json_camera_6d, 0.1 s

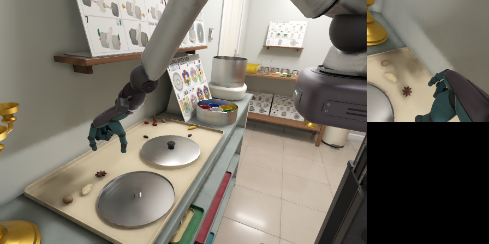R -221 77 613, -4 91 41, -100 -6 5, 49, tips 15 3 124, 15 91 125, 6 43 74, -10 40 66, -21 39 60. Base. Camera 400, 4 -92 -40
{"arm": {"position": [-0.221, 0.077, 0.613], "rotation": [-0.074, 0.408, -0.910, -0.997, -0.064, 0.053], "gripper": 0.049, "thumb": [0.015, 0.003, 0.124], "index": [0.015, 0.091, 0.125], "middle": [0.006, 0.043, 0.074], "ring": [-0.010, 0.040, 0.066], "little": [-0.021, 0.039, 0.060]}, "base": [0.000, 0.000, 0.000]}

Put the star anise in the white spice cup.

{"arm": {"position": [-0.239, 0.087, 0.590], "rotation": [-0.082, 0.402, -0.912, -0.996, -0.071, 0.058], "gripper": 0.049, "thumb": [0.015, 0.004, 0.124], "index": [0.014, 0.091, 0.125], "middle": [0.006, 0.043, 0.074], "ring": [-0.010, 0.040, 0.066], "little": [-0.021, 0.039, 0.060]}, "base": [0.000, 0.000, 0.000]}
